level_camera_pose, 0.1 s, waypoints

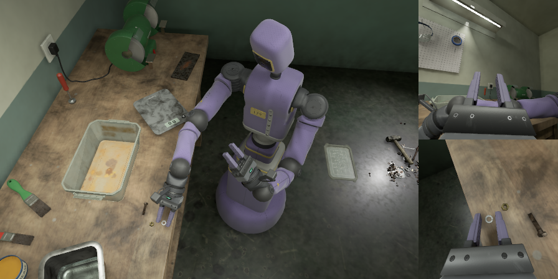R -140 909 383, -30 67 -68, -92 -1 39, 25. L 64 704 507, -60 -72 34, 50 0 87, 28. Camera 924, 0 79 62, 100 0 0
R465727346470567432408499539025 L516676377440428534550500587028

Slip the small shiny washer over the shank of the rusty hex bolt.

R465728346470567432408500540019 L516676377440428535550500587028
